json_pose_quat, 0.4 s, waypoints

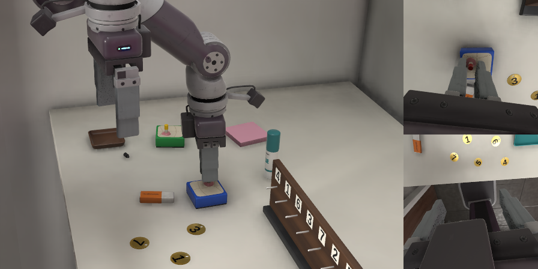R 413 16 270, 0 0 -100, 0 -100 0, 94. L 619 167 51, 5 0 -100, -26 -96 -1, 18. Camera 203 -792 667, 34 82 -46, 93 -37 2
{"right": {"position": [0.413, 0.016, 0.270], "rotation": [0.001, 1.000, 0.000, -0.001], "gripper": 0.094}, "left": {"position": [0.619, 0.167, 0.051], "rotation": [0.004, -0.991, 0.133, -0.023], "gripper": 0.018}}

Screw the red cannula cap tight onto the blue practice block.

{"right": {"rotation": [0.001, 1.000, 0.000, 0.000]}, "left": {"position": [0.619, 0.167, 0.050], "rotation": [0.004, -0.991, 0.132, -0.023], "gripper": 0.012}}
